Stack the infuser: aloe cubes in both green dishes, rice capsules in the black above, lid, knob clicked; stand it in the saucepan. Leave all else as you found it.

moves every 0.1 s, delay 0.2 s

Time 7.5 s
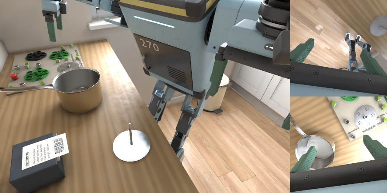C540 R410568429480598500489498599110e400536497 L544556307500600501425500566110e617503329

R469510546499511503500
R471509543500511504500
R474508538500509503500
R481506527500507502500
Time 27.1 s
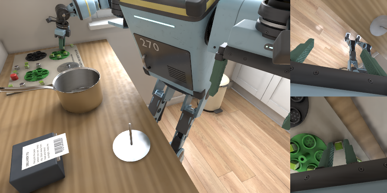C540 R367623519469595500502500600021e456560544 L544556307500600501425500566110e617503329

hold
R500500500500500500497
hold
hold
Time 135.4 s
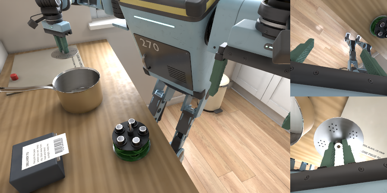C540 R411590434500600500412500547018e408547513 L544556307500600501425500566110e617503329

R529500455499498500500e479501440
R530501455e483503440
R530500456499498500500e489500438
R531500457
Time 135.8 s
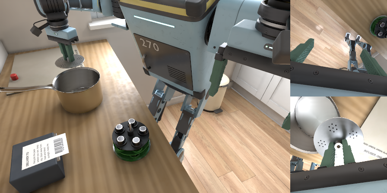C540 R424590414500600500411499545018e396549487 L544556307500600501425500566110e617502329

R533499458500498500500
R533500459500498499500
R534499459
R534498459499498500500e513495444
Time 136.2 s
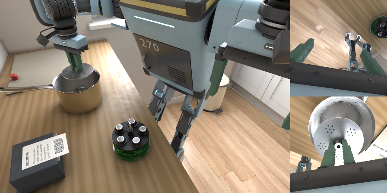C540 R437590395499600501409499543017e393549459 L544556307500600501425500566110e617503329

R534496460e517492447
R535494460500498500500e521494448
R535492460e524493451
R535492461499498500500
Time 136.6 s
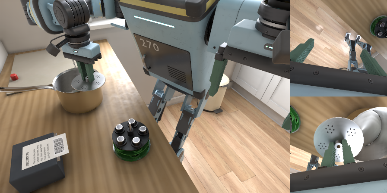C540 R452589377499600500409499541017e398547434 L544555307500600500425500566110e617503329

R534497462499498500500
R532506464
R523517473499498499500
R513524484
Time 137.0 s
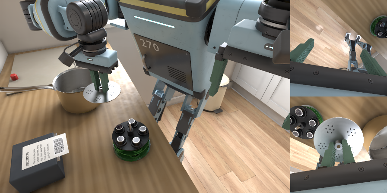C540 R468587359499600501408499538017e410545413 L544556307500600501425500566110e617503329

R505522494500499500500
R502514498
R501506499
hold
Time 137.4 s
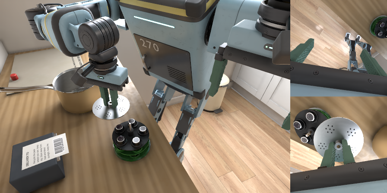C540 R473596353500600500407500536017e417549405 L544556307500600501425500566110e617503329

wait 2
R499500500
R500500500
R502500498
R505500495
R510500491
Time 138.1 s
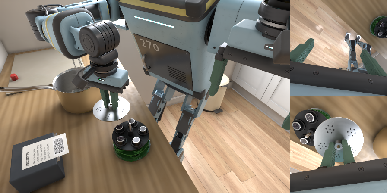C540 R473597353500600500407500536017e417550405 L544556307500600501425500566110e617503329

R515500487
R520501483
R522501480
R520501481499500500500
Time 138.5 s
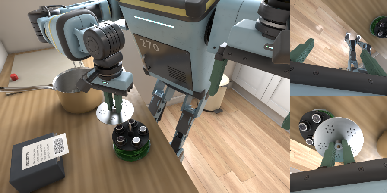C540 R477597349500600500407500536017e422550401 L544556307500600501425500566110e617503329

R517501484
R511500490
R506500494
R503502497
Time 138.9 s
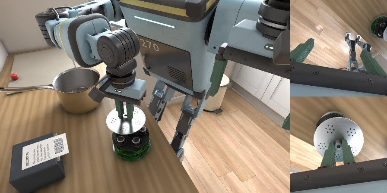C540 R486598341500600500407500536017e431550394 L544556306500600501425500566110e617503329

R501505500
R500507501
R500508500
R500512500
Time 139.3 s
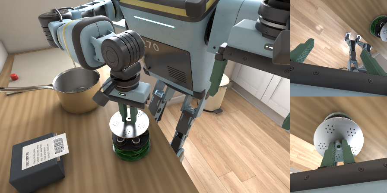C540 R488599339500600500407500536017e433550393 L544556307500600501425500566110e617503329

R500515500
R500513500
R500509500500500500511
R500504500
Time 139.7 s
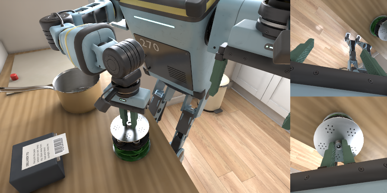C540 R488604339500600500407500536017e433553393 L544556307500600501425500566110e617503329

hold
hold
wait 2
R500494500
R498486501
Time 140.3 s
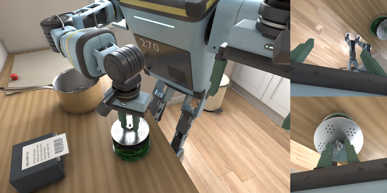C540 R488606339500600500407500536028e433554393 L544556307500600501425500566110e617503329

R492477505500501500500
R483473511500502500500
R470483518500503500500
R459495525500504501518
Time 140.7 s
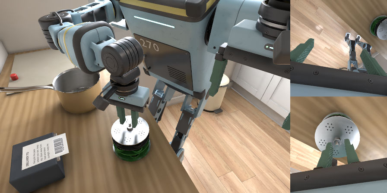C540 R486600340500600500407500537028e431551394 L544556306500600501425500566110e617503329

R454500528499504501500
R454499529499504500500
R455494528500504500500
R456489527500504501500
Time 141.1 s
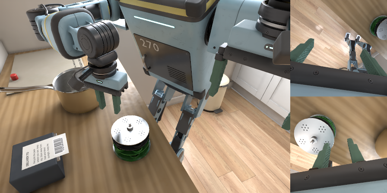C540 R470596350499600498409500542046e417549405 L544556306500600501425500566110e617503329

R456490528500504501500
R455494529500504501500
R455498528500504501500e479497545
R454499528500505500500
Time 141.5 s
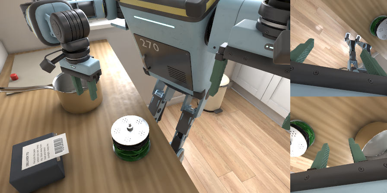C540 R450592363498600497412500547046e403548423 L544556306500600501425500566110e617503329

R455497528500504500500
R455495529500504501500
R455493528500504501500
R455493528499504501500
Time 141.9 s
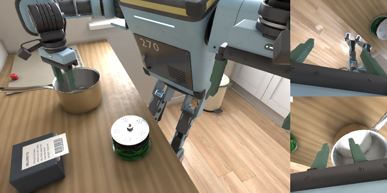C540 R430591376498600497415500553046e395548444 L544556307500600501425500566110e617503329

R454496529499504501500
R454498529500504501500
R454500528500504501500e502498536
R455502528500505501500e503499535
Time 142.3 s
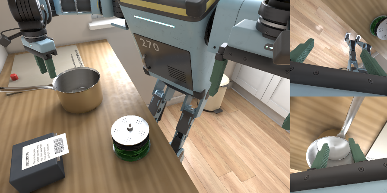C540 R410589388496600495419500558046e393548464 L544556307500600501425500566110e617503329

R456508528499505500500e505501533
R457514527499504500500
R458520526499504501500
R461528525500504501500
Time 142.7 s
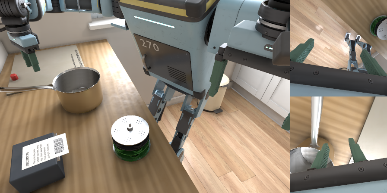C540 R391590401496600495423500563046e394548480 L544556307500600501425500566110e617503329

R463531523500504501500
R465533521499504501500
R464530523499504501500
R461524525499504501500
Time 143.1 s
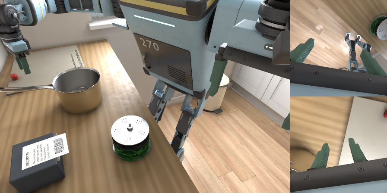C540 R373601412495600495427500568046e397551489 L544556307500600501425500566110e617502329

R458516526499504501500
R456509528500504501500
R458505526500504501500
R463505523499504501500
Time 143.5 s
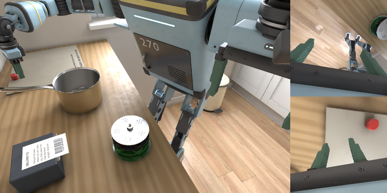C540 R358612422494600494430500572046e398554493 L544556307500600501425500566110e617502329

R474504516
R484502510500501501500
R493500504
hold
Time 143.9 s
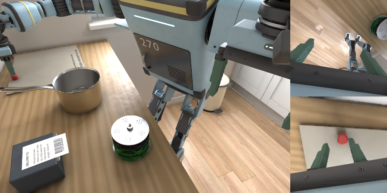C540 R341614433493599493435501576046e398555492 L544556307500600501425500566110e617502329

hold
hold
R500504500500500500491
R500509500
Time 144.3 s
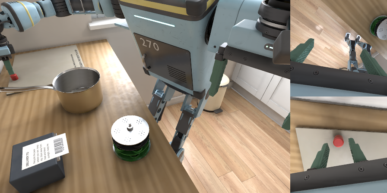C540 R338614434492599493435500576046e398555492 L544556307500600501425500566110e617502329

R501515500
R501519499e499501498
R500516500
R500510500
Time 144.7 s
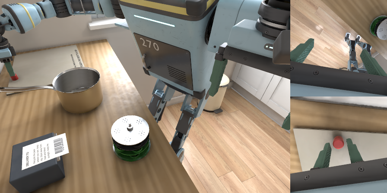C540 R338618434492599493435500576037e398556491 L544556307500600501425500566110e617502329

R500505500
hold
hold
R500500500500500500479
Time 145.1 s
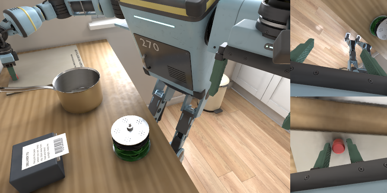C540 R338623434492599493435500576037e397556491 L544555307500600501425500566110e617503329

hold
hold
hold
hold
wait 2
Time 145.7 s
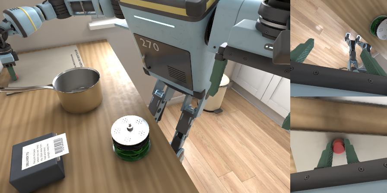C540 R338623434492599493435500576027e397556491 L544556307500600501425500566110e617503329

hold
R500495500
R501488500
R503478498
R508472494500499500500
R523479485500497500500
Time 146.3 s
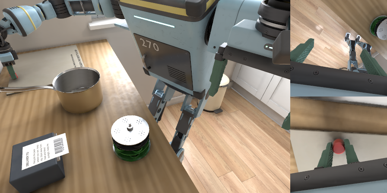C540 R338621434492599493435500576027e397556491 L544556307500600501425500566110e617503329

R538489476500496500500
R544494471500496499500
R544493471500495499500
R541483473500495499500
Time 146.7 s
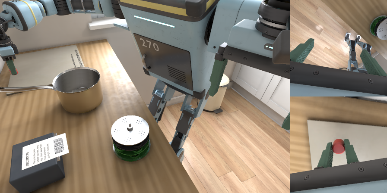C540 R346612429492599493433500574027e398553494 L544556307500600501425500566110e617503329

R537471476500496500500
R535465476500496500500
R535467476500495499500e495490486
R538471475500495499500
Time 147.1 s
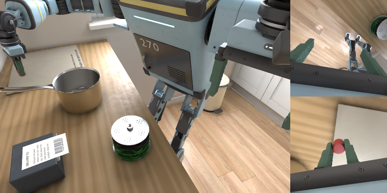C540 R366604416492599492427500569027e398552492 L544556307500600501425500566110e617502329

R540476474500496500500
R542483472500496500500
R544490471500495499500
R545496470500495499500
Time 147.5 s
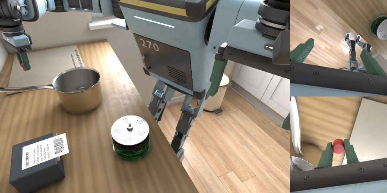C540 R383591405493599492423500564027e395549485 L544556307500600501425500566110e617503329

R545499470500496500500e496497466
R545501470500496500500e498496462
R545502470500495499500e499499461
R546506470500495499500e501502458
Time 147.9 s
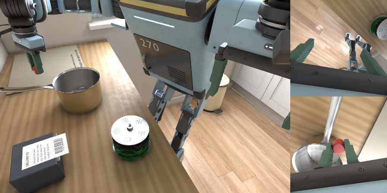C540 R403589392493599492419499558027e393548471 L544556307500600501425500566110e617502329

R545508471499496500500e504503457
R545506470499495500500e507501456
R546504470500495500500
R546502471500496500500
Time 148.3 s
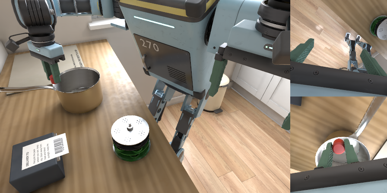C540 R422591379494599491415500553027e393548452 L544556306500600501425500566110e617503329

R545501471500496499500
R545500470499495499500
R545501470499495500500
R546503470500496500500
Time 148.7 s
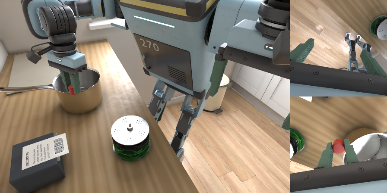C540 R443592365495599491411500546027e399548431 L544556306500600501425500566110e617503329

R545506471500496500500
R545511471499495500500
R543513473499495500500
R537507477500496500500
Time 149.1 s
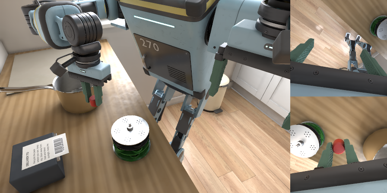C540 R463593352496600491408500540027e411548411 L544556306500600501425500566110e617502329

R530499480500497499500
R521497486499498499500
R512498492499499500500
R505499496
